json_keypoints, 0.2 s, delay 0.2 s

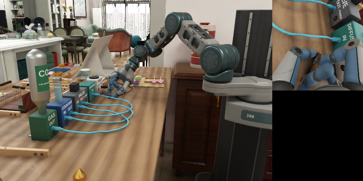R 111 -636 19, 62 -34 -71, -48 -88 0, 21, tips 0 -20 158, 21 0 125, 0 20 158, 24 0 98. Base. Camera 1103 -115 380, -89 -35 -29, -37 93 0
{"arm": {"points": [36.6, -595.7, 103.9, 120.4, -618.2, 18.5, 101.0, -654.1, 18.6], "thumb": [0.0, -19.9, 157.7], "index": [21.0, 0.0, 124.5], "middle": [0.0, 19.9, 157.5], "ring": [23.5, 0.0, 98.4]}, "base": [0.0, 0.0, 0.000]}

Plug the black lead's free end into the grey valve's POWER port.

{"arm": {"points": [36.3, -595.8, 103.0, 117.3, -623.2, 17.6, 103.2, -649.2, 17.7], "thumb": [0.0, -13.9, 157.7], "index": [21.2, 0.0, 124.8], "middle": [0.0, 13.9, 157.5], "ring": [23.7, 0.0, 97.9]}, "base": [0.0, 0.0, 0.001]}
